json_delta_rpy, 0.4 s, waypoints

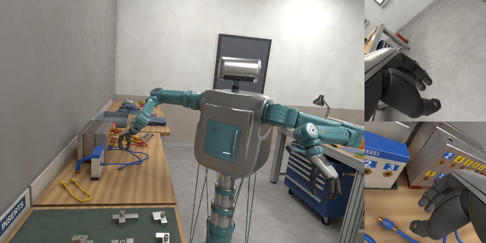R 342 -533 130, 9 0 -100, 11 -99 1, 28, tips 15 25 124, 21 68 125, 4 68 125. L 275 504 238, 0 0 -100, -34 -94 0, 28, tips 15 -26 125, 21 -68 126, 4 -68 125. Base. Camera 1207 596 633, -76 -61 -22, -64 77 8

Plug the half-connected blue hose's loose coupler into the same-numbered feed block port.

{"right": {"position": {"x": 11.9, "y": -0.1, "z": -116.7}, "rotation": {"roll": 0.0, "pitch": -0.1, "yaw": 0.0}, "thumb": {"thumb_x": -0.3, "thumb_y": 0.1, "thumb_z": 0.3}, "index": {"index_x": 0.0, "index_y": 0.2, "index_z": 0.0}, "middle": {"middle_x": 0.0, "middle_y": -0.2, "middle_z": 0.3}}, "left": {"position": {"x": 0.1, "y": 0.0, "z": -0.1}, "thumb": {"thumb_x": -0.1, "thumb_y": -0.1, "thumb_z": 0.0}, "index": {"index_x": 0.3, "index_y": -0.4, "index_z": 0.1}, "middle": {"middle_x": 0.0, "middle_y": 0.2, "middle_z": -0.1}}, "base": {"forward": -0.1, "left": -0.1, "turn_left": 0.0}}
